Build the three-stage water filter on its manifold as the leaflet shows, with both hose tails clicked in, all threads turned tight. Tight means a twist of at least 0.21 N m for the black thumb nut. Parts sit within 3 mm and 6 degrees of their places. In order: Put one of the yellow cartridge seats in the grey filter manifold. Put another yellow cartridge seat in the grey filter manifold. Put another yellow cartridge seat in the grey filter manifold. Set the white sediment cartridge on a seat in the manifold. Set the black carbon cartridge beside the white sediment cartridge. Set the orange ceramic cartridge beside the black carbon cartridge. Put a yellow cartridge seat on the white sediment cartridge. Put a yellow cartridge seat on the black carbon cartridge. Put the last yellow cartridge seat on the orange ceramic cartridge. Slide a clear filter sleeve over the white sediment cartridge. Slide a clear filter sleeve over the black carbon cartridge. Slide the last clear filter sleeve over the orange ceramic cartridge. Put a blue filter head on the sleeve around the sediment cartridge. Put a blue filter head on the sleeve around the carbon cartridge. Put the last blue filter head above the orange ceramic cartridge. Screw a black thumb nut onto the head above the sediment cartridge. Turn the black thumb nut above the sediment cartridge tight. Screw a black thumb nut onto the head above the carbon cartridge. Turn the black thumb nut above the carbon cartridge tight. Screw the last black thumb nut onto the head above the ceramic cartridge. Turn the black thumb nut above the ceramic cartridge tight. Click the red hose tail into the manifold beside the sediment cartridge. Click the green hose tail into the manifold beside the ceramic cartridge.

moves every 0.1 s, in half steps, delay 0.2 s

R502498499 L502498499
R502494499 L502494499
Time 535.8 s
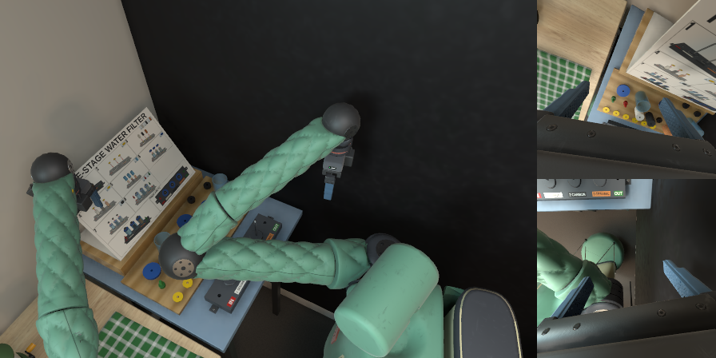C550 R540709422500600500528500596110e447711367 L371725400500600500527500596110e420698287

R502484499e495510497 L502484499e498496514
R504470499e494494499 L502468499e498482514
R504456499e494482499 L504454499e498470514
R504446499e494476499 L504446499e500466516
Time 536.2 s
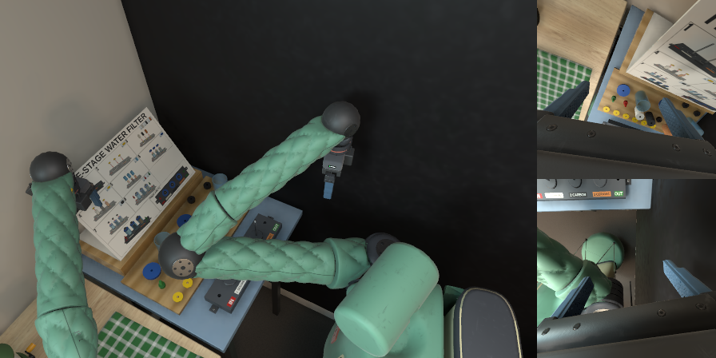C550 R540706422500600499528500596110e447708367 L371722400500600500527500596110e420695287

R502442499e494474499 L502442499e500462516
R502446499e494476499 L502444499e500462516
R502452500e492480498 L502452499e498466514
R502454500e492480498 L502454499e498466514
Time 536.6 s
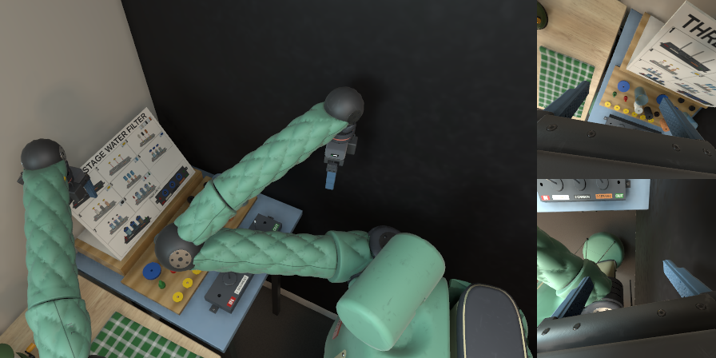C550 R541696422500600499528500596110e447698367 L371711400500600500527500596110e420685287

R502452499e492478498 L502452499e498466514
R502454499e493480496 L502452499e498466514
R502454499e493480496 L502452499e498466514
R502452499e492480498 L502452499e498464514
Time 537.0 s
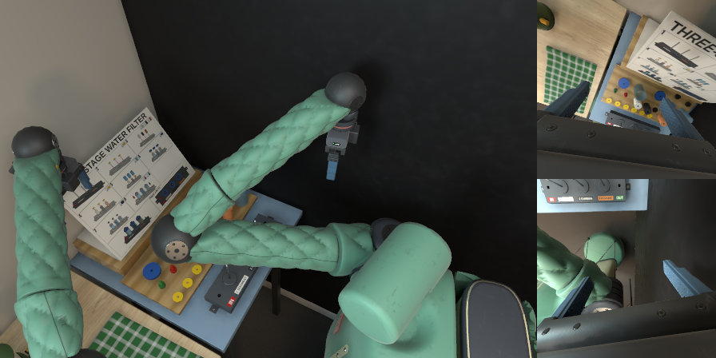C550 R540686422500600499528500596110e447689367 L371702400500600500527500596110e420676287

R504448499e494476499 L502448499e498462516
R504452499e493478496 L502452499e498464514
R504464499e491488496 L504462499e497470514
R502478499e491502496 L504478499e497486514
